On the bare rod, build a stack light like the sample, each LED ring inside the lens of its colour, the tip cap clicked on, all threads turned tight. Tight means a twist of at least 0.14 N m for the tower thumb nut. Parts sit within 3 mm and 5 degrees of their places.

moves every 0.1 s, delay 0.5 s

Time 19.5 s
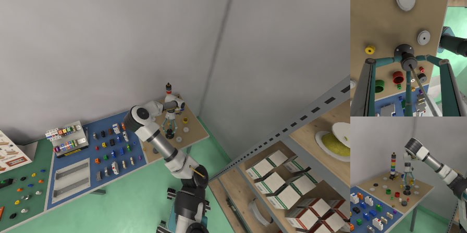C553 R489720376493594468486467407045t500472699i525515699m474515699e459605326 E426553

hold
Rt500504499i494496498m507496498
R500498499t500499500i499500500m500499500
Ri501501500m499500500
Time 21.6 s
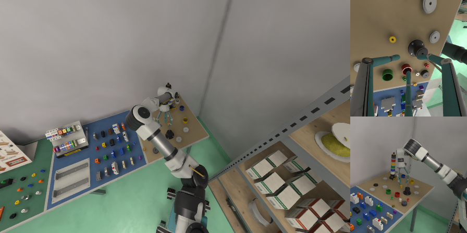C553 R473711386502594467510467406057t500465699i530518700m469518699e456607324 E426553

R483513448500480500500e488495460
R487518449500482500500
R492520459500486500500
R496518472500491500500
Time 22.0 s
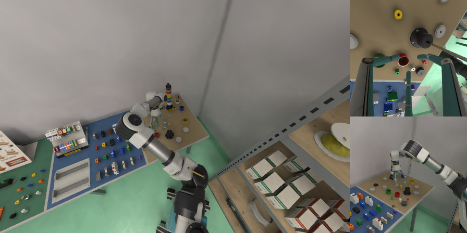C553 R464712375510595469531467411057t500465699i530518700m469518699e450604310 E426553

R499511486
R500505494500498500500
hold
hold
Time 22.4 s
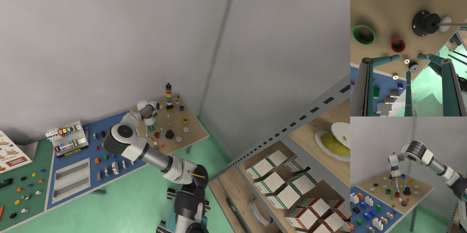C553 R459717358518594472552467421057t500465699i530518700m469518699e446602296 E426553

hold
hold
hold
Rt500504501i495497500m505497500
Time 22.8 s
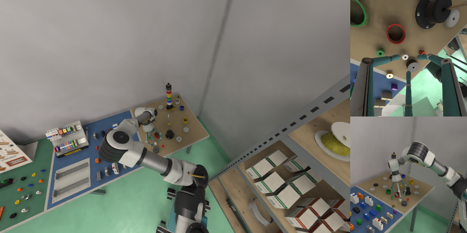C553 R459721354519594474556467424057t500465699i530518700m469518699e445603294 E426553

Rt500510501i491494500m510495500
Rt500503500i496497499m504498499
Rt500508498i490494498m510494498
Rt500504500i498499500m502498500
Rt500505500i496498500m504498500
Rt500499501i502501501m498501501
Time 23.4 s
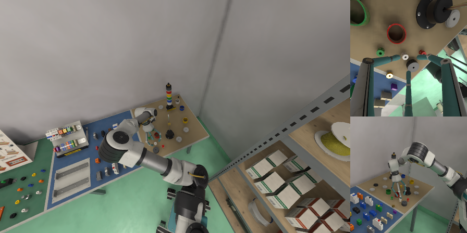C553 R459721354520594474557467424047t500470700i526515700m474515699e445603294 E426553

Rt500499500
R501502500
R501508501
R501515502
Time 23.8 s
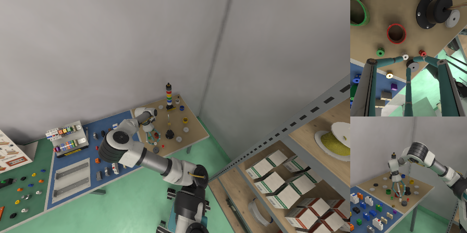C553 R459721354520594474557467424035t500475699i520512699m479512699e445603294 E426553

R500519501
R500519500501501500500
R500516499
R501511499
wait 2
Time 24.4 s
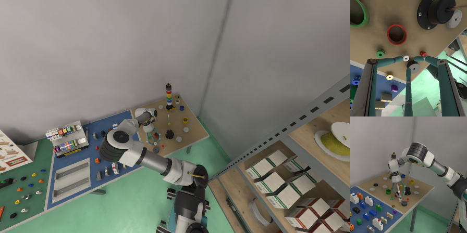C553 R459725355520594474557467424036t500475699i521512699m479512699e444605296 E426553

hold
hold
Rt500505500i496498500m504498500
Rt500511500i491495500m509495500
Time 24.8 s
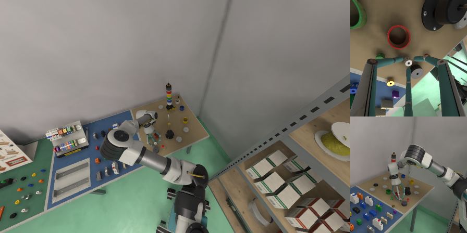C553 R459730355519595474556467424036t500475699i521512699m479512699e443608297 E426553

Rt500511500i491495500m510495500
Rt500503499i495497499m505497499
Rt500506497i490494496m509495496
Rt500509496i486492494m513492494
R501492499i487494495m512493495
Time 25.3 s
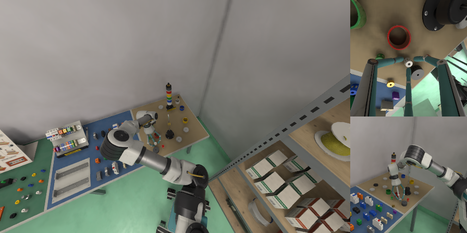C553 R459730355519595474556468424026t500481699i517510699m483510699e443608297 E426553

R501481499500501500500
R502464499500504500500m512494496
R503448500500508500500i488493496
R505438501500512500500t500508498
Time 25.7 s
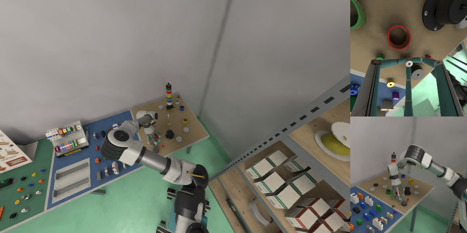C553 R459730355519595474556468424017t500485698i513507699m487507698e443607297 E426553

R508433503500515500500
R511432505500517500500e518476499
R514432508499519500500e519477504
R517433510499521500500e520479508
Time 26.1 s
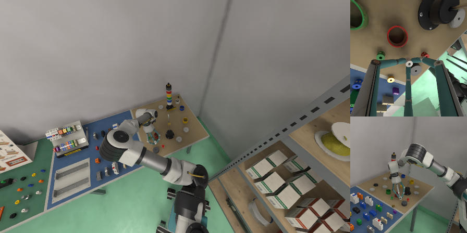C553 R459720355518595473553468421016t500485698i513507699m487507698e445603294 E426553

R520435511499523500500e519482510
R522436513500523500500e519483512
R524436514500522500500e520484514
R526438516499520500500e522484518
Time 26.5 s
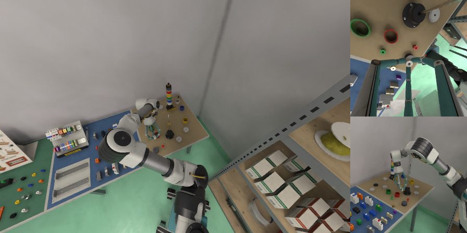C553 R461697357512595471537468413016t500485698i513507699m487507698e451594291 E426553

R529440517499518500500
R531446520499515500500
R536455521500512499500
R535468520500509499500
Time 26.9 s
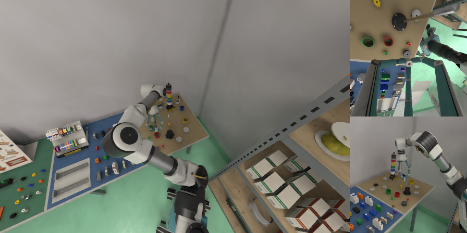C553 R468675361503595468512468406016t500485698i513507699m487507698e459587293 E426553

R530480518500507499500
R521489512
R512495505500502500500
hold
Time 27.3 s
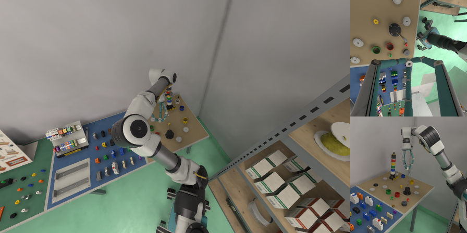C553 R478656368497595468493468406016t500485698i513507699m487507698e466582300 E426553

R501498498
hold
hold
hold
